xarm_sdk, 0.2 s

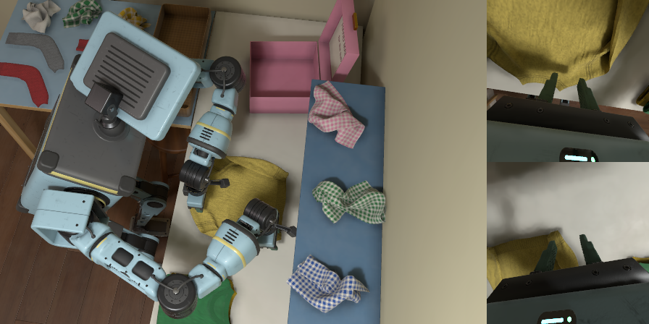R 597 -151 874, 24 0 -97, 0 -100 0, 45. L 346 -51 843, 1 -3 -100, -1 -100 3, 39. Base. Camera 578 -639 2399, -7 43 -90, 99 13 -1
right.set_servo_cartesian([597.3, -150.5, 874.1, -179.9, -14.1, -0.2])
right.set_gripper_position(347)
left.set_servo_cartesian([346.4, -50.6, 843.5, 178.4, -0.7, -0.6])
left.set_gripper_position(300)
base.move(0.0, 0.0, 0.0)

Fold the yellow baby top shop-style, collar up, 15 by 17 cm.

right.set_servo_cartesian([597.3, -150.4, 874.0, -179.9, -14.1, -0.2])
left.set_servo_cartesian([351.1, -71.2, 845.2, 177.2, -0.7, -0.6])
base.move(-0.1, 0.0, 0.0)
